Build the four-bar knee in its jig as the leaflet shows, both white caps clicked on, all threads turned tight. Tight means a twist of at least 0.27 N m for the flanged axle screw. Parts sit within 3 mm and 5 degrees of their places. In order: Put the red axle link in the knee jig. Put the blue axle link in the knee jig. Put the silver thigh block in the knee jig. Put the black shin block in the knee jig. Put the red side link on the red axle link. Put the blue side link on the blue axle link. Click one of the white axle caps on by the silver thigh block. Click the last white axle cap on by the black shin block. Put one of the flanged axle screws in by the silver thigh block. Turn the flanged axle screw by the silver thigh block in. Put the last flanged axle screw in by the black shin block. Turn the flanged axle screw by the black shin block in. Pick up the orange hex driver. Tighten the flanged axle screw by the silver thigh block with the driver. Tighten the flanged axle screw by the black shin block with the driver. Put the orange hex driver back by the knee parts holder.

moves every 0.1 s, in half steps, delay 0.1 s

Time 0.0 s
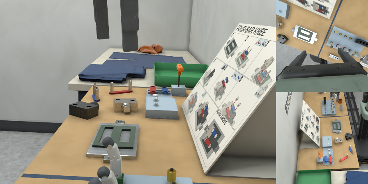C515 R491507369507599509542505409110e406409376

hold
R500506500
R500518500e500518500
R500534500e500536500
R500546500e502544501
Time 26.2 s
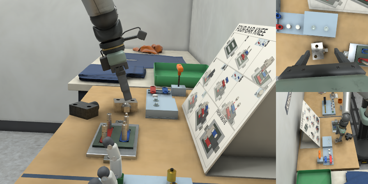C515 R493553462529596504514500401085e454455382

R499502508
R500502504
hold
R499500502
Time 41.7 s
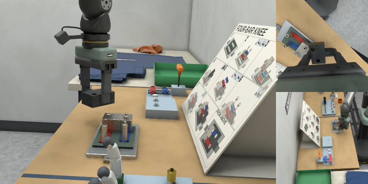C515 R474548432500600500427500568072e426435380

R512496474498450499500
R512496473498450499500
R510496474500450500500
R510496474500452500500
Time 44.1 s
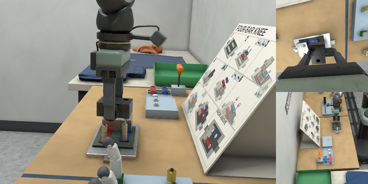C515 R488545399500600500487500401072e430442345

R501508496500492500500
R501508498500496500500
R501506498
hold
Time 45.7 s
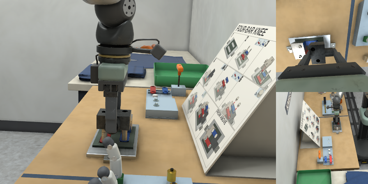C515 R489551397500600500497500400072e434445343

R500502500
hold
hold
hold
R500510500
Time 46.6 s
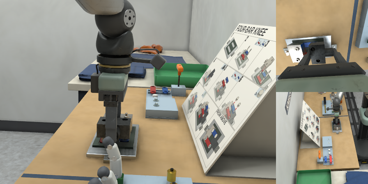C515 R489556397500600500497500400072e437447344

R500514500500500500510
R500506500500498500509
R500500500
hold
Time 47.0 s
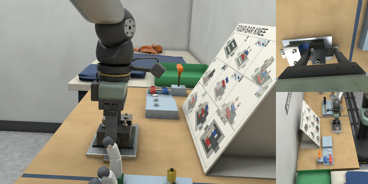C515 R489560397500600500497500400081e439448344

hold
hold
R500492500
R500480500
R500460504
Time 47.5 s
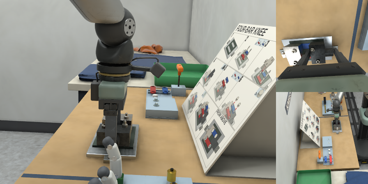C515 R489559397500600500498500400081e438448344

R503444514501502498500
R509442544500500496500e487484519
R518450573500500494500
R523474594501500492500
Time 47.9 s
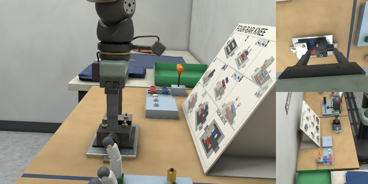C515 R489550400501600500497500400081e434444346

R524496603500500489500
R524508607500500489500
R524510607500500489500
R525508605500500489500e547526569
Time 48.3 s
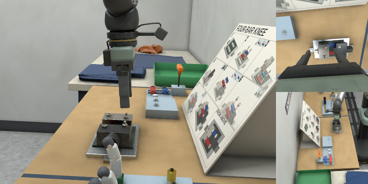C515 R495546424509600500497500400081e442446359

R524508607500500489519e545530570
R525510605500500489500e539532574
R525510605500500489500e533534578
R525508605500500487500e528534581
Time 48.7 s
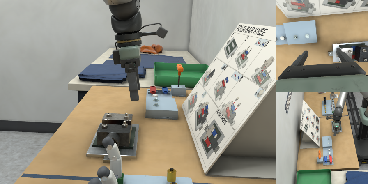C515 R500548448516599499497500400100e452452375

R524508607500500487500e525538582
R525510605500500489500
R525510605502500490500
R524508607502500490500
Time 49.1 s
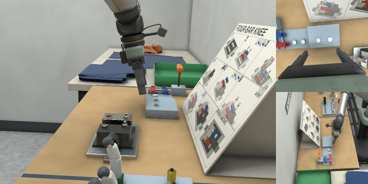C515 R506550471524597499497499400100e458461394

R525508605500500487500
R525508605500500487500
R525508601500500489500e494570592
R522508589501500492500e489568581
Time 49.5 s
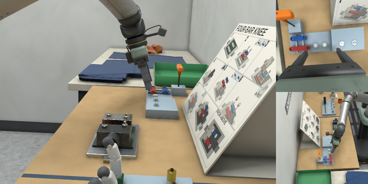C515 R511552495532595499497500400100e458473415

R519506571501500492500e483558568
R514502550500500494500e483544551
R510502536500500496500e487534536
R507502522501500496500e494522523
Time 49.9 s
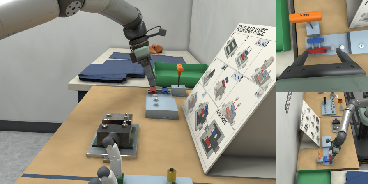C515 R515553511537593498496500400100e455487431

R503502514
R505500510
R503500510
R502500507
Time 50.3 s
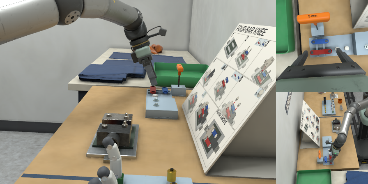C515 R516553515538592499496500400100e454491435

R502500505499500497500
hold
hold
hold
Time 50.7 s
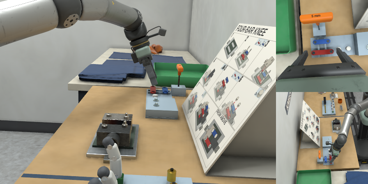C515 R516554517539592498497500400100e453493437

hold
hold
R498516499
R498534499
R500534500
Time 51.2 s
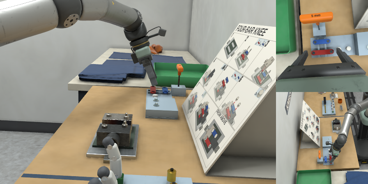C515 R516555517539592498497500400100e453493437

R502524501
R500512500
hold
hold
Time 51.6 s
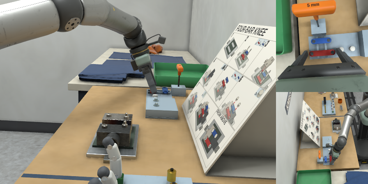C515 R516561517539592498496500400100e454495437

R500500500500500500490
hold
hold
hold
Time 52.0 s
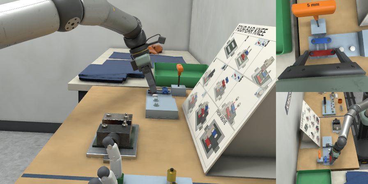C515 R516560516539592498496500400093e454495437

hold
R500500500502500501495
hold
hold
hold
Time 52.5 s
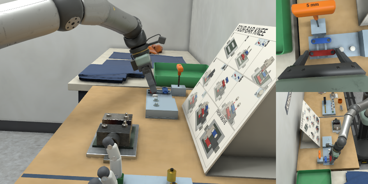C515 R516560516539592499496501400093e454494436

R500492500
R499480497
R497464486
R492456469
R482466438
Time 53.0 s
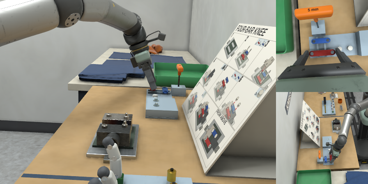C515 R516558516539592499497501400093e454491435

R473482411e519412409
R471490395
R470494397
R468494396
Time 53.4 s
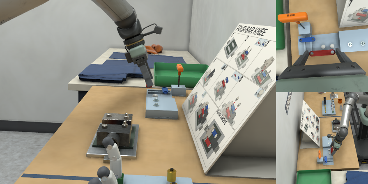C515 R511551498540592499497501400093e457472417

R469492395e484434417
R470492397
R472492398
R470492397
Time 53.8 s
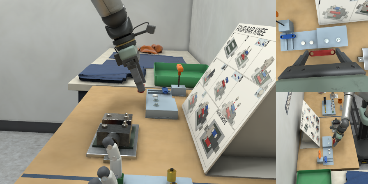C515 R504549475540592499496501400093e452457398

R470492397e457448431
R470492397e454452434
R470492397
R469492399
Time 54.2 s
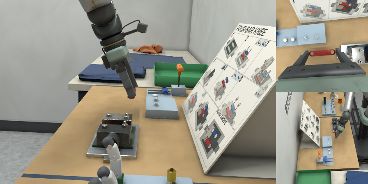C515 R497548451540592499496501400093e442444383

R471494400
R472494398
R471492400e421466465
R475492412
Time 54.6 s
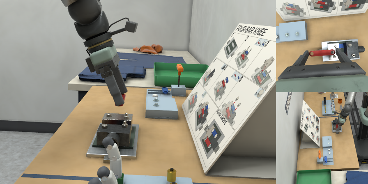C515 R491546429539592499497501400093e426434373

R480496428
R485502450
R489508466
R495512483
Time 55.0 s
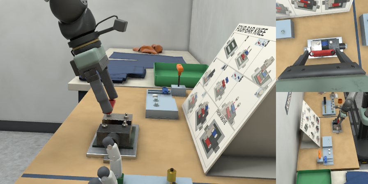C515 R486545412539592499496501400093e412430370

R500510494
R501508498
hold
hold
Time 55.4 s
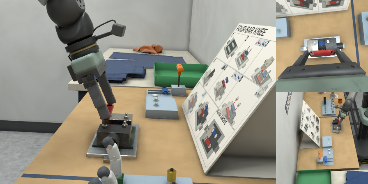C515 R485548410539592499496501400093e413430370

hold
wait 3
R500510500500498500500
R499518502
R499518502
